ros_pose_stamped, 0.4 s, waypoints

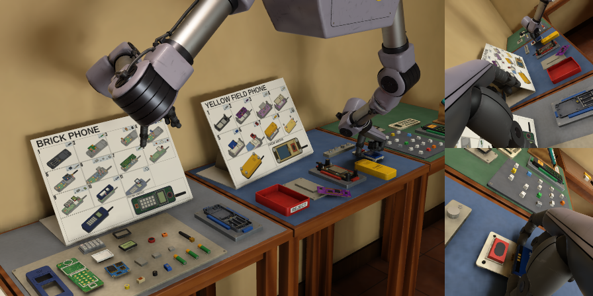R 278 -559 8, 6 1 -100, -14 -99 -2, 28, tips 15 17 108, 24 76 110, 5 45 66, -12 42 59, -28 39 53. L 320 281 293, 0 -17 -99, -18 97 -17, 96, tips 15 12 123, 26 -105 124, 5 -106 125, -16 -106 122, -40 -102 103. Base. Camera -834 987 767, 73 -58 -36, -63 -78 -3
right_pose: {position: {x: 0.2777, y: -0.5585, z: 0.0079}, orientation: {x: -0.997, y: 0.070, z: -0.031, w: 0.006}}
right_gripper: {position: 0.0277}
right_thumb: {thumb_x: 0.0153, thumb_y: 0.0173, thumb_z: 0.1083}
right_index: {index_x: 0.0235, index_y: 0.0755, index_z: 0.1095}
right_middle: {middle_x: 0.0050, middle_y: 0.0446, middle_z: 0.0657}
right_ring: {ring_x: -0.0116, ring_y: 0.0419, ring_z: 0.0586}
right_little: {little_x: -0.0276, little_y: 0.0395, little_z: 0.0532}
left_pose: {position: {x: 0.3196, y: 0.2813, z: 0.2934}, orientation: {x: 0.088, y: -0.992, z: 0.086, w: 0.009}}
left_gripper: {position: 0.0960}
left_thumb: {thumb_x: 0.0150, thumb_y: 0.0120, thumb_z: 0.1231}
left_index: {index_x: 0.0259, index_y: -0.1055, index_z: 0.1244}
left_middle: {middle_x: 0.0050, middle_y: -0.1062, middle_z: 0.1253}
left_ring: {ring_x: -0.0161, ring_y: -0.1063, ring_z: 0.1217}
left_little: {little_x: -0.0397, little_y: -0.1020, little_z: 0.1032}
base: {forward: 0.0000, left: 0.0000, turn_left: 0.000}

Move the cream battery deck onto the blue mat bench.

right_pose: {position: {x: 0.2781, y: -0.5581, z: 0.0041}, orientation: {x: -0.997, y: 0.070, z: -0.031, w: 0.005}}
right_gripper: {position: 0.0124}
right_thumb: {thumb_x: 0.0163, thumb_y: 0.0203, thumb_z: 0.1083}
right_index: {index_x: 0.0235, index_y: 0.0714, index_z: 0.1084}
right_middle: {middle_x: 0.0050, middle_y: 0.0441, middle_z: 0.0655}
right_ring: {ring_x: -0.0116, ring_y: 0.0418, ring_z: 0.0587}
right_little: {little_x: -0.0273, little_y: 0.0392, little_z: 0.0530}
left_pose: {position: {x: 0.3197, y: 0.2809, z: 0.2934}, orientation: {x: 0.088, y: -0.992, z: 0.086, w: 0.009}}
